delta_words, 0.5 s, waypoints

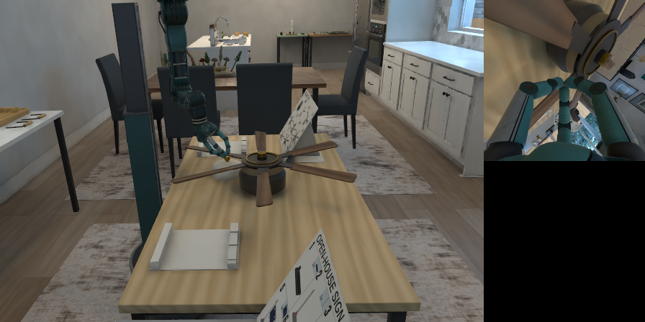R -88 567 1510, 64 70 -31, 58 -71 -39, 5, tips 0 -11 152, 9 5 152, -10 6 152. Base. Camera 723, -1 37 93, 100 3 0

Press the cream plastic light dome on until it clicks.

R left 42 down 38 away 8 tipnear 6 ccw 38 tipright 3 open 1t500500500i500500500m500500500 B500500500
